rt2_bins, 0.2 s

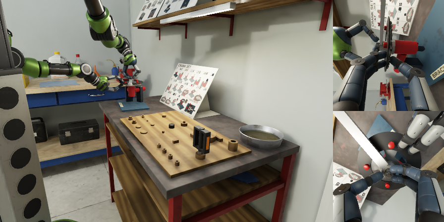R 669 -94 1029, 0 -2 -100, 12 99 -2, 13, tips 0 -19 128, 12 11 130, -12 12 131. L 623 -44 1005, 80 -59 -9, -7 5 -100, 4, tips 0 10 145, 12 -11 146, -12 -11 146. Base. Camera -504 -705 1223, 91 29 -30, 31 -95 1

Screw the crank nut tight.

0 128 128 128 128 128 207 231 128 130 128 128 128 128 128 128 128 128 128 128 128 128 128 255 128 128 128 128 128 128 128 128 128 128 128 128
